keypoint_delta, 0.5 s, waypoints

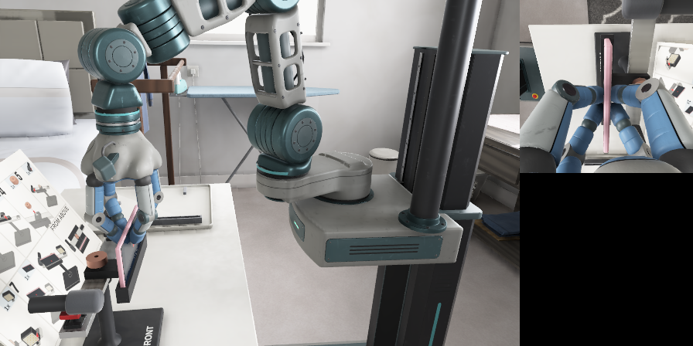R -198 295 525, -1 100 -2, -79 0 61, 11, tips 0 -14 157, 16 0 157, 0 16 158, -15 0 157. Base. Camera 533, 1 35 94, 100 -2 0

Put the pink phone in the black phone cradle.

R501511500490500508508500494t501512494i483500491m503481490r516500491 B500500500
